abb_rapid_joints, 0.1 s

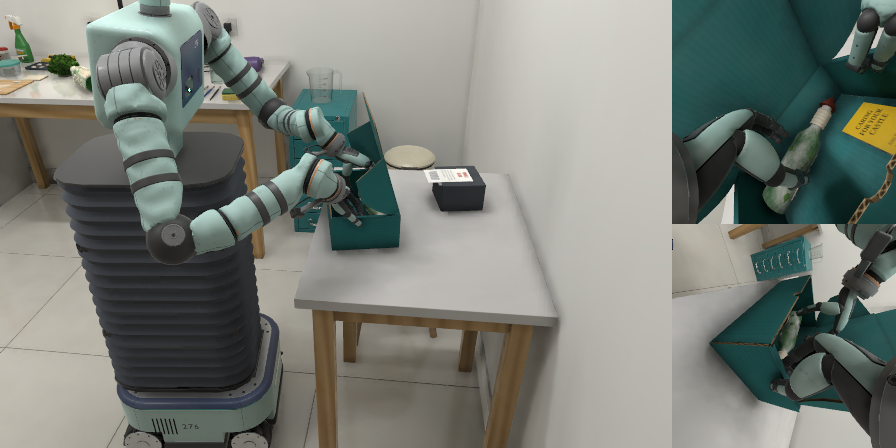R joints 18 38 -20 113 71 -67 -45, 473 -173 814, 55 -4 -83, 8 100 0, 4, tips 11 29 104, 17 45 105, 4 47 105. L joints 40 15 -50 101 24 -92 84, 490 -19 815, 18 -6 -98, -97 16 -19, 52, tips 12 -7 105, 18 -72 106, 3 -72 105. Torso joints 240. Base. Camera 445 -1207 1420, -2 86 -51, 100 1 -1
T_ROB_R: MoveAbsJ [17.7,38.3,-20.5,112.8,71.0,-67.5,-44.9], vmax, fine, tool0;
T_ROB_R: g_MoveTo 4.4;
T_ROB_R: Set_thumb [11.1,29.1,104.1];
T_ROB_R: Set_index [16.7,45.0,105.0];
T_ROB_R: Set_middle [3.8,47.3,104.7];
T_ROB_L: MoveAbsJ [39.6,15.1,-50.3,101.2,23.9,-92.1,83.8], vmax, fine, tool0;
T_ROB_L: g_MoveTo 52.2;
T_ROB_L: Set_thumb [12.4,-6.9,104.8];
T_ROB_L: Set_index [17.8,-71.6,105.7];
T_ROB_L: Set_middle [3.4,-71.7,105.4];
Set_torso [240.4];
Set_base [0.0,0.0,0.0];

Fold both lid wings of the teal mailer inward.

T_ROB_R: MoveAbsJ [17.5,38.2,-20.5,112.6,70.8,-67.3,-45.1], vmax, fine, tool0;
T_ROB_R: g_MoveTo 0.0;
T_ROB_R: Set_thumb [19.5,51.8,94.1];
T_ROB_R: Set_index [16.4,32.0,99.0];
T_ROB_R: Set_middle [3.7,41.5,101.9];
T_ROB_L: MoveAbsJ [37.3,12.7,-48.2,100.9,20.1,-97.7,88.7], vmax, fine, tool0;
T_ROB_L: Set_index [18.3,-71.0,105.8];
T_ROB_L: Set_middle [3.4,-71.9,105.4];
